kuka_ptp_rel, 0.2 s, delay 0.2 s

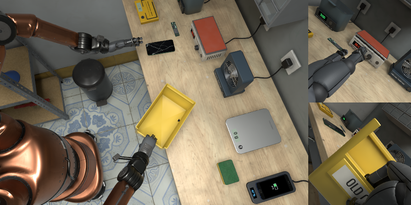R joints 32 58 42 96 -41 4 -22, 591 -46 959, 15 31 -94, 71 62 33, 0, tips 12 30 103, 17 40 104, 3 40 104, -10 40 103. L joints 35 39 10 98 119 31 -68, 629 316 1044, 61 -76 -22, -70 -65 30, 40, tips 58 -73 72, 29 -123 78, 5 -129 85, -19 -124 78. Torso joints 156. Camera 580 -173 1900, 8 28 -96, 96 -27 0

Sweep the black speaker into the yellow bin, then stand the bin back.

R: PTP_REL {A1 -10.91, A2 -1.91, A3 -14.83, A4 0.09, A5 14.25, A6 -7.68, A7 -2.31}
R: SET_index({index_x 1.0, index_y -0.1, index_z 0.5})
R: SET_middle({middle_x 0.0, middle_y 3.5, middle_z 2.2})
L: PTP_REL {A1 -0.19, A2 0.01, A3 -0.05, A4 0.08, A5 0.37, A6 -0.06, A7 -0.34}
L: GRIP(40.5)
